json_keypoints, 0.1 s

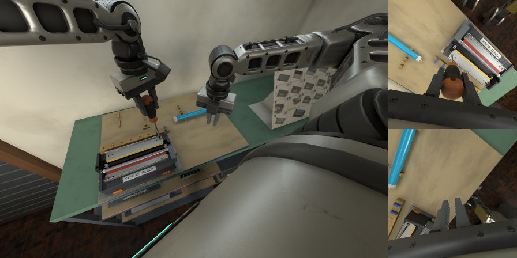R 310 -293 149, 1 0 -100, -86 -50 -1, 13. L 423 -122 227, -2 0 -100, -20 98 1, 33. Base. Head -38 51. Camera 100 -46 499, 50 -38 -78, -61 -79 0
{"right": {"points": [309.8, -293.1, 268.7, 324.5, -284.5, 148.8, 296.3, -301.0, 148.6]}, "left": {"points": [426.0, -121.6, 347.2, 418.0, -95.7, 227.4, 428.7, -147.4, 227.1]}, "base": [0.0, 0.0, 0.000], "head": [-0.656, 0.894]}

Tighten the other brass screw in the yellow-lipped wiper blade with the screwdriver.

{"right": {"points": [309.7, -293.1, 268.7, 324.5, -284.5, 148.8, 296.2, -301.0, 148.6]}, "left": {"points": [424.6, -119.7, 347.2, 416.5, -113.7, 227.2, 429.9, -129.0, 227.3]}}
